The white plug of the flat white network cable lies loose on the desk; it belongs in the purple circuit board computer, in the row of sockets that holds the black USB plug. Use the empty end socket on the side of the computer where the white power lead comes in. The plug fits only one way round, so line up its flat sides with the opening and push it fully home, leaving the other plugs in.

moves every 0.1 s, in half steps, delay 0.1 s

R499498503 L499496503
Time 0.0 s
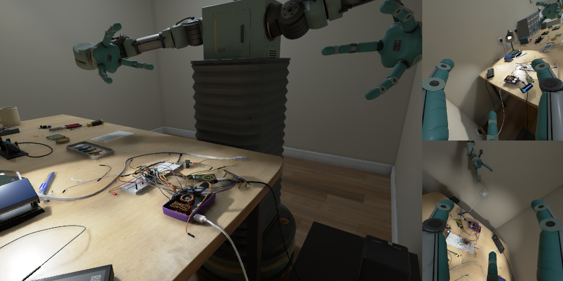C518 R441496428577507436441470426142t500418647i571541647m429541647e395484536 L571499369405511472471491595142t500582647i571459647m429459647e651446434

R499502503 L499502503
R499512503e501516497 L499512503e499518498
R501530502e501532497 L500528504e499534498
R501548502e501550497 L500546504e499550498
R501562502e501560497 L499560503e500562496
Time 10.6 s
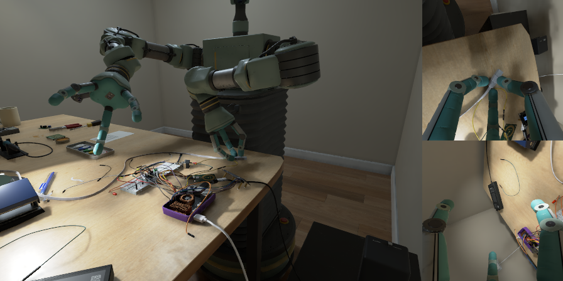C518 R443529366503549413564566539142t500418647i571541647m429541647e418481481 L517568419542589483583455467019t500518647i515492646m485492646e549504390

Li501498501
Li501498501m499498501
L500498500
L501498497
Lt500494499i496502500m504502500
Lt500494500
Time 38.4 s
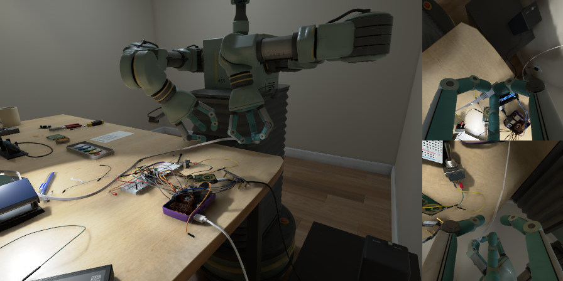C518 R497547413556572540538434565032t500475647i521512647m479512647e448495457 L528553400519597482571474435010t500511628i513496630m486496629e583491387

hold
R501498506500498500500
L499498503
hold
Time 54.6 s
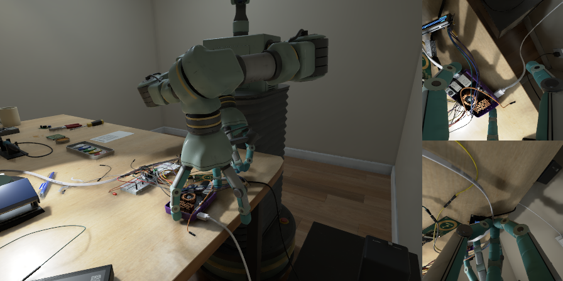C518 R516563385518584448564450442000t500492648i509505648m499506646e451523460 L499566351506600507576500435126t500573648i560465649m439465648e552500389

Li498501500m503501500
Lt500498500i498501499m503502500
Lt500502498i505497497m496497498
Lm495496498
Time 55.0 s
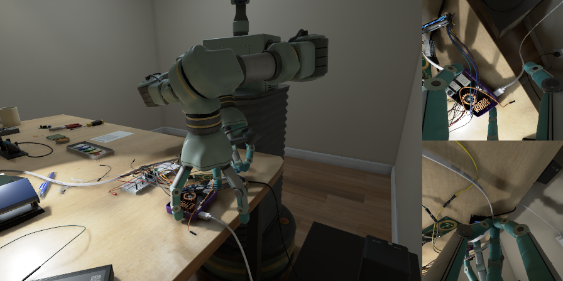C518 R516563385518584448564450442000t500492648i509505648m499506646e451523460 L500566351506600507576500435120t500570648i557467649m441467648e552500389

Lm494496498
L502496504t500501500m498499499
Li501500500
hold
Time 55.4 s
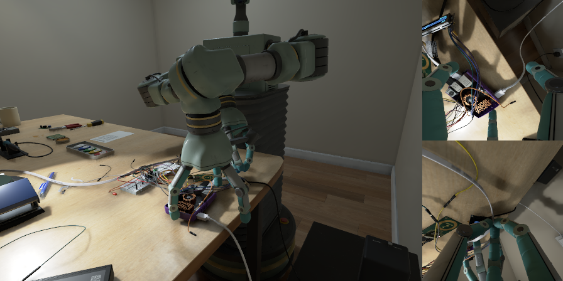C518 R516563385518584448564450442000t500492648i509505648m499506646e451523460 L500566351506600507576500435131t500573646i563463646m436463646e552500389

hold
hold
R499498507500496500500 L503496505t500504500i503498500m498498500
R498498510500494500500 L504496505500498500500t500512498i510494498m489493498
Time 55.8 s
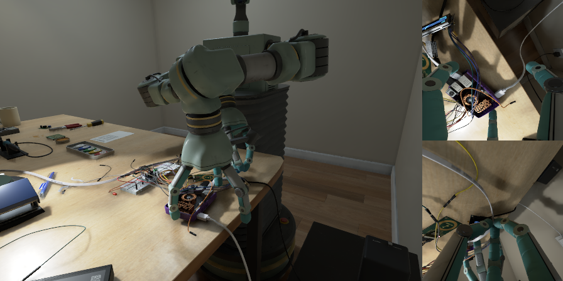C518 R516563386518584448564450442000t500492648i509505648m499506646e451523460 L500566351506600507576500435132t500574647i564463646m435463646e552500389

R496498515502492499500 L510498506500494500500t500513498i511493498m488493498
R496496515502490499500 L512498507500490500500t500509498m493496498
R495496513502492499500 L515498508500488500500t500503499i503498499
R496496511502492499500 L517498507500488500500
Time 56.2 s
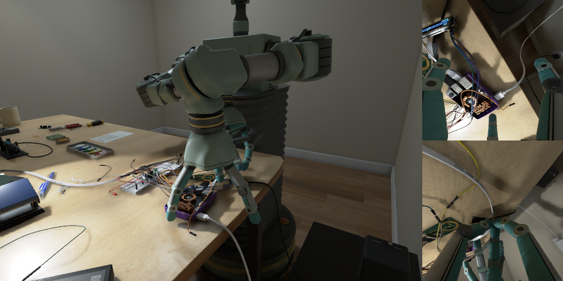C518 R516563387521584450566450444000t500492648i509505648m499506646e450523460 L501566351506600507578500438142t500587644i575457644m425457644e554500389

L514496506500490500500
L510496506500492500500
L507496505
hold
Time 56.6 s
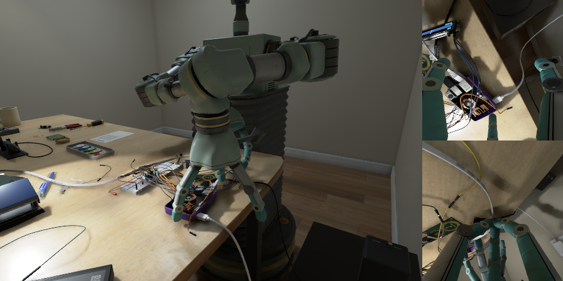C518 R516563388522584451568450445000t500492648i509505648m499506646e449523461 L503566352505600508581500442142t500587644i575457644m425457644e557500388

hold
hold
hold
L495498504t500498501i498501501m502501501
L494498505498498501500t500495503i496502503m502501502
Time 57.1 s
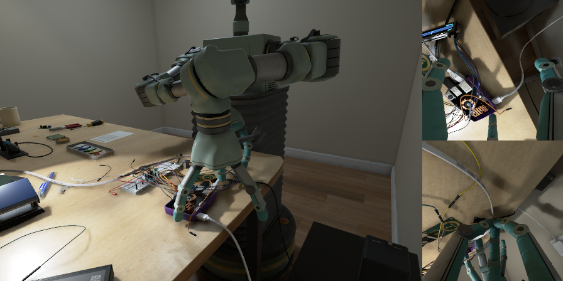C518 R516563388522584451568450445000t500492648i509505648m499506646e449523461 L503566352505600508582500442142t500586644i575457644m425457644e558500388

L492500506498496501500t500496502i496502502m503502502
L493500503t500495501i496503501m503502502
L495498503498498501500t500499500i496502502
R500498500 L494498501t500497501i493504503m506503502
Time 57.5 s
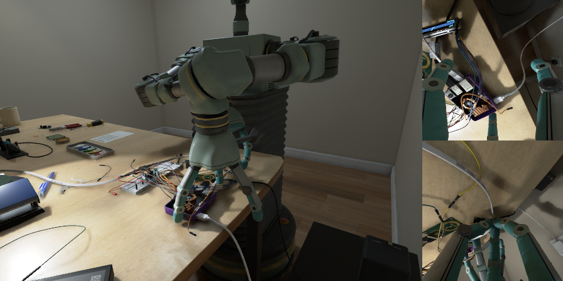C518 R516563388522584451568450445000t500492648i509505648m499506646e449523461 L502567352505600507583500444142t500581647i570460646m428459646e557501388

L496496502498500501500t500501500i498501501m501501501
Lt500496501i493504501m506503502
Lt500500499i503498498m499500499
R499496503
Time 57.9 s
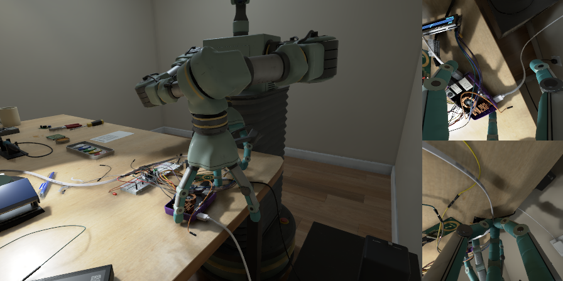C518 R516563388522584451568450445000t500492648i509505648m499506646e449523461 L502567352504600507583500444138t500579647i564463648m433461648e557501388

Lt500502500
Lt500501500
hold
hold
